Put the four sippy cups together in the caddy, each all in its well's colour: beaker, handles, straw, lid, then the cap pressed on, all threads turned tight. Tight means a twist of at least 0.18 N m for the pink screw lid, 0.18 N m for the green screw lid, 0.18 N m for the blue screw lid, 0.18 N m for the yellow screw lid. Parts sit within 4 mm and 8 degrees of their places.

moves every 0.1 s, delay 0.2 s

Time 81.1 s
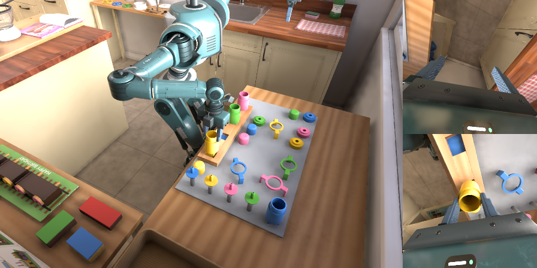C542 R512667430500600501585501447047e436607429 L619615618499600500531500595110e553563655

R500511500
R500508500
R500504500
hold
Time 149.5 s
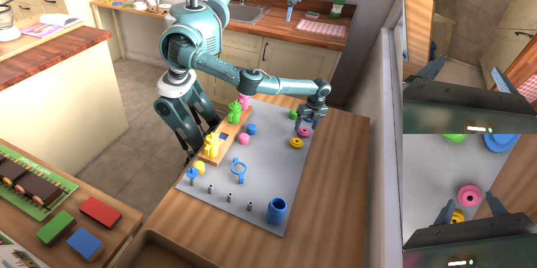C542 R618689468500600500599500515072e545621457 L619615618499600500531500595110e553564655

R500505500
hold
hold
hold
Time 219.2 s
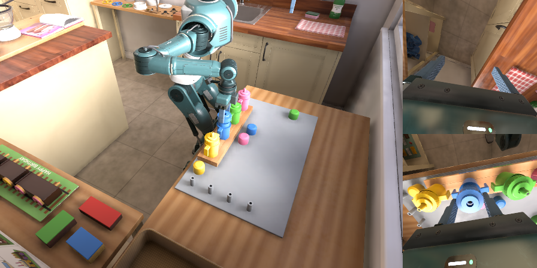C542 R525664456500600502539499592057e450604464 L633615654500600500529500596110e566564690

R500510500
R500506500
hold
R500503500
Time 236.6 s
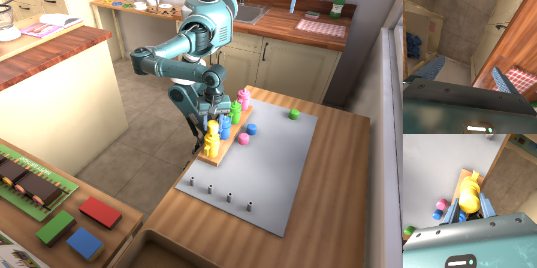C542 R512654430500600499401500485043e446606467 L633615654500600500529500596110e566564689

R500519500
R500518500
R500514500
R500511500
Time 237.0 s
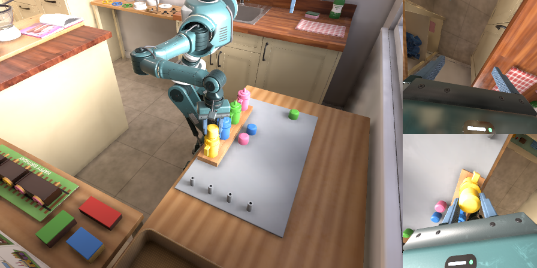C542 R512661430500600500401500485045e446605467 L633615654500600500529500596110e566564689

R500511500
hold
hold
R500507500
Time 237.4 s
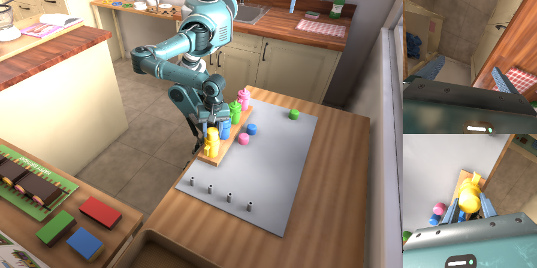C542 R512663430501600499401500485045e446605467 L633615655500600499529501596110e566564690

R500503500
R500500500
R500497500
hold
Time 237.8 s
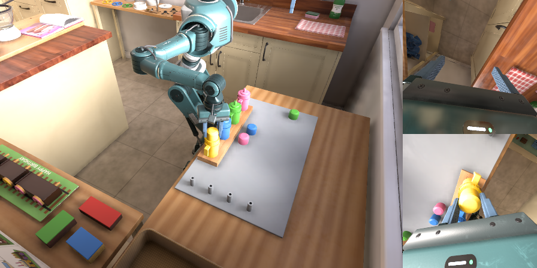C542 R512663430500600499401500485045e446605467 L633615654499600500529500596110e566564689

hold
R500499500
hold
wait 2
R500501500
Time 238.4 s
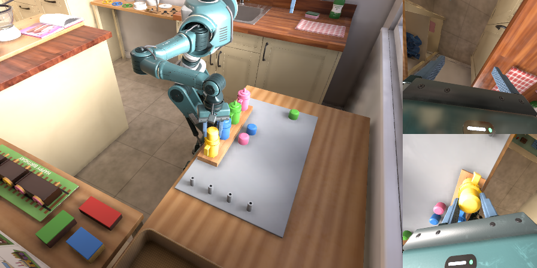C542 R512662430500600500401500485045e446605467 L633615654500600500529500596110e566564689

R500502500500500500515
hold
hold
hold
hold
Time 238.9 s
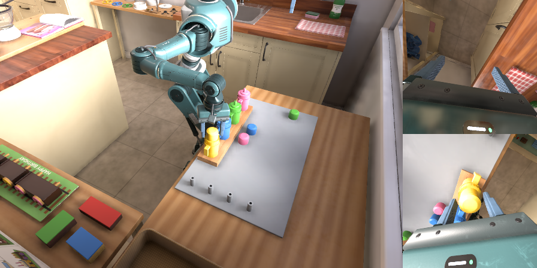C542 R512663430500600500401500485060e446605467 L633615654500600500529500596110e566564689

hold
R500491500e501504499
R501481501
R507472505500497500500
R516470511500491500500
R532478521500478500500
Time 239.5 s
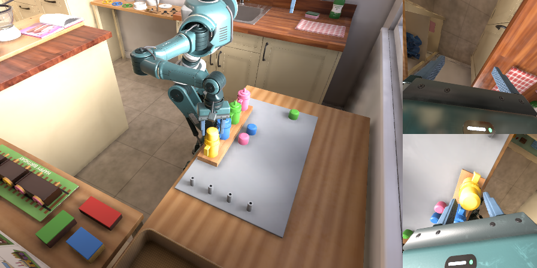C542 R513656430500600499401500484060e447606467 L633615654500600500529500596110e566564690

R546492530500466500500
R554506536500457501500
R555516537501453501500
R548531532501453501500
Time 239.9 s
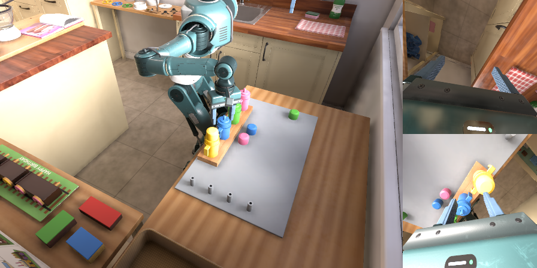C542 R527650439501600499413500451060e457605460 L633615654500600500529500596110e566564690

R539545526501454500500
R526555517501459499500
R515556510500465499500
R506544504500478499500
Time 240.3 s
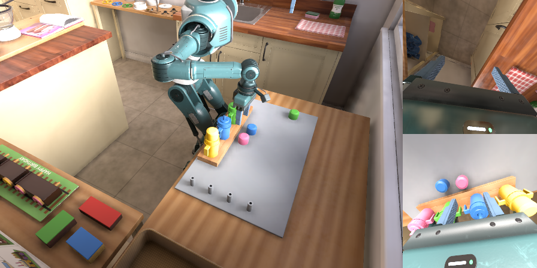C542 R546668453499600501469501405060e471606454 L633615654499600500529500596110e566564690

R502529501500490499500
R500514500
hold
hold
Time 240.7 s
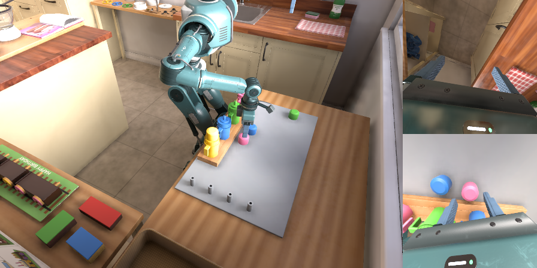C542 R548681454500600501489501401060e474608453 L633615654500600500529500596110e566564690

hold
hold
R500504500
R500510500
R499519500500500501500
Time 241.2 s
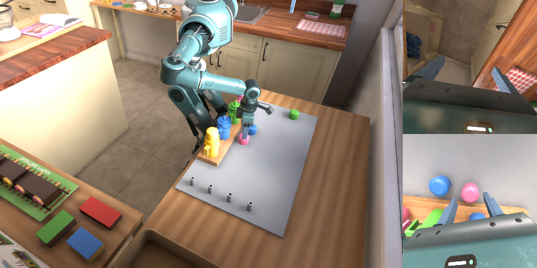C542 R548682454501600501489501401060e474608453 L633615654500600500529500596110e566564690

R500523499
R500520499
R500513500500500500476
R500506501
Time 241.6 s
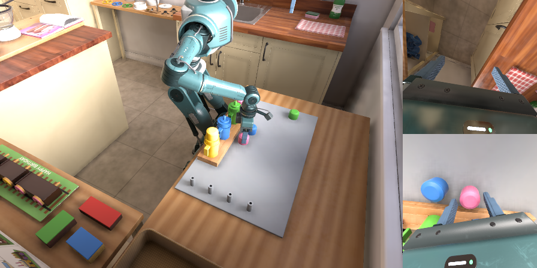C542 R548690454500600501489501401060e477609452 L633615654499600500529500596110e566564690

R500503500
hold
hold
hold
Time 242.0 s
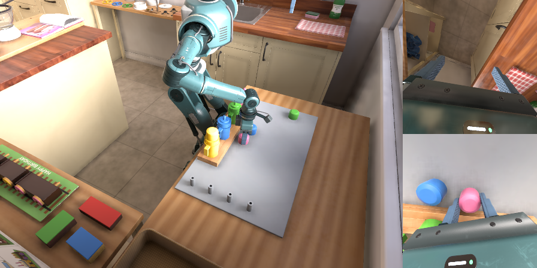C542 R548691454500600501489501401043e477609452 L633615654500600500529500596110e566564690

R500492500
R501480502
R506463509500500500504
R510451519
R514448532
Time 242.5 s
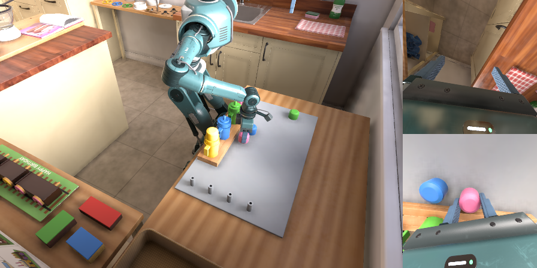C542 R548686455500600501489501401043e476608453 L633615654499600500529500596110e566564690

R516453543
R515459553
R512465558e530497495 Le500500500
R506470562
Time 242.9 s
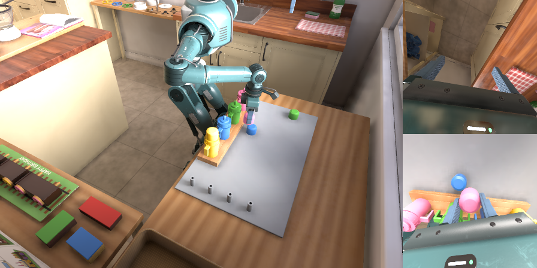C542 R554666469500600500489500401043e482608451 L633615654500600500529500596110e566564689

R500473563
R493481561
R489489555
R490500539
